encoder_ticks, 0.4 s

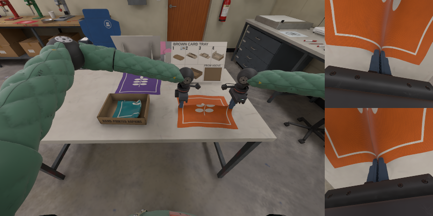R joints 97 67 -112 110 -94 74 -45, 699 -430 40, 0 0 -100, 100 -3 0, 2. L joints 94 15 -108 99 -90 72 -9, 709 -122 41, 0 0 -100, -100 3 0, 2. Torso joints 651. Base. Head 0 45. Camera 147 -5 591, 70 0 -71, 0 -100 0
3151,2811,771,3303,984,2887,1538,2,3117,2223,819,3173,1030,2869,1947,2,651,0,0,2048,2047,2559

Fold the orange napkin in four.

3222,2857,771,3376,1013,2949,1555,1,3171,2239,840,3245,1070,2895,1990,2,648,0,0,2048,2047,2558
